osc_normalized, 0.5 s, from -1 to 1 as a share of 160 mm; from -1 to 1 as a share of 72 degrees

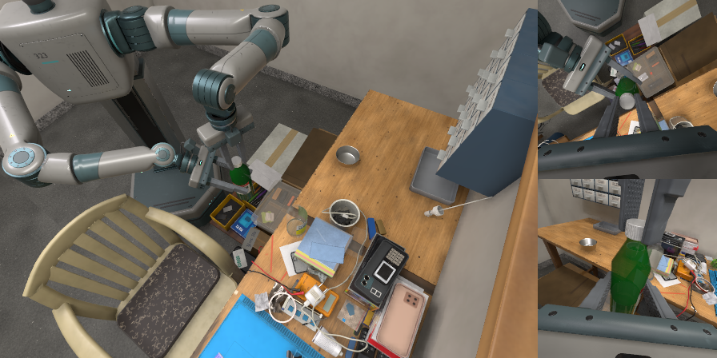R 543 470 145, 31 85 -42, 94 -34 0, 61. L 540 459 256, 0 0 -100, -40 91 0, 31. Camera 998 509 884, -51 4 -86, 20 98 -7

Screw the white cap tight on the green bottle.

[0.000, 0.000, 0.000, 0.000, 0.000, 0.000, 0.21, 0.000, -0.002, -0.003, 0.004, -0.002, 0.084, 0.24]
